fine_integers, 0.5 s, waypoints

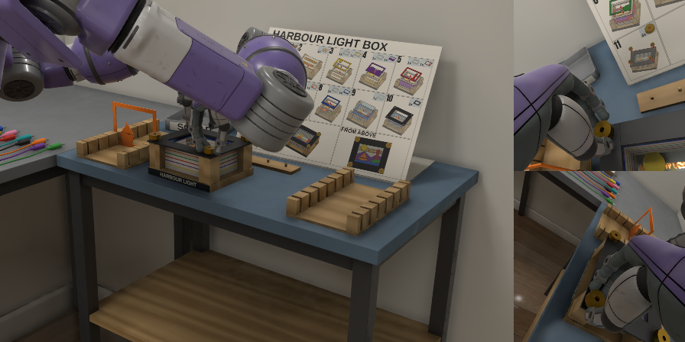R 477 -74 91, 0 0 -100, 4 100 0, 20, tips 15 29 124, 24 65 125, 6 63 124, -10 41 57. L 596 73 93, 0 -1 -100, -95 -33 0, 21, tips 14 -29 124, 24 -65 125, 7 -64 125, -10 -41 59. Base. Camera -519 -898 503, 77 55 -34, 59 -81 2
47747,-7382,9063,-690,-31370,77,1978,1530,2946,12400,2355,6522,12545,614,6326,12406,-976,4116,5701,59581,7279,9253,25556,-18212,128,2063,1398,-2854,12444,2351,-6457,12522,662,-6377,12469,-967,-4057,5877,0,0,0

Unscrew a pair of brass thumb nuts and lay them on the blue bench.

47709,-7358,9088,-16860,-26517,123,2190,1625,2858,12399,2337,6569,12542,615,6474,12449,-977,4063,6213,59485,7341,9206,12443,-28862,78,2457,1483,-2875,12441,2359,-6608,12517,665,-6563,12518,-968,-4061,6295,1,-2,0
